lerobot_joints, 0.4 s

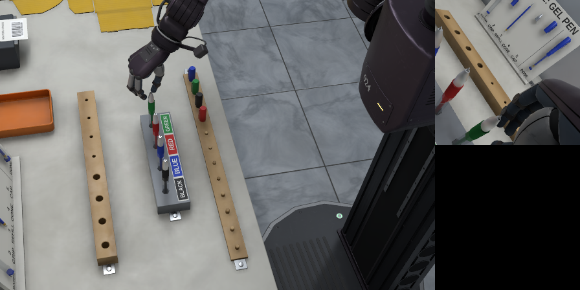R joints 103 63 -122 109 62 -38 45, 513 -235 132, 0 0 -100, 96 29 0, 14, tips 12 26 104, 20 53 105, 5 52 104, -8 34 55, -18 33 50. Torso joints 673. Base. Camera 670 664 1146, -21 -57 -80, -96 27 6
{"j1.pos": 102.8, "j2.pos": 62.8, "j3.pos": -121.8, "j4.pos": 109.3, "j5.pos": 61.7, "j6.pos": -38.4, "j7.pos": 45.1, "grip.pos": 17, "thumb_x.pos": 12.4, "thumb_y.pos": 26.2, "thumb_z.pos": 104.3, "index_x.pos": 19.9, "index_y.pos": 52.7, "index_z.pos": 105.3, "middle_x.pos": 5.0, "middle_y.pos": 52.1, "middle_z.pos": 104.5, "ring_x.pos": -7.9, "ring_y.pos": 33.9, "ring_z.pos": 55.5, "little_x.pos": -17.8, "little_y.pos": 32.9, "little_z.pos": 50.0, "t1.pos": 673.0, "forward.pos": 0.0, "left.pos": 0.0, "turn_left.pos": 0.0}

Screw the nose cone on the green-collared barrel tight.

{"j1.pos": 101.8, "j2.pos": 61.4, "j3.pos": -120.6, "j4.pos": 111.4, "j5.pos": 58.4, "j6.pos": -40.4, "j7.pos": 49.8, "grip.pos": 16, "thumb_x.pos": 12.3, "thumb_y.pos": 26.4, "thumb_z.pos": 104.2, "index_x.pos": 19.6, "index_y.pos": 51.8, "index_z.pos": 105.5, "middle_x.pos": 5.0, "middle_y.pos": 53.1, "middle_z.pos": 105.4, "ring_x.pos": -8.0, "ring_y.pos": 33.8, "ring_z.pos": 54.7, "little_x.pos": -17.3, "little_y.pos": 32.8, "little_z.pos": 49.4, "t1.pos": 673.3, "forward.pos": 0.0, "left.pos": 0.0, "turn_left.pos": 0.0}
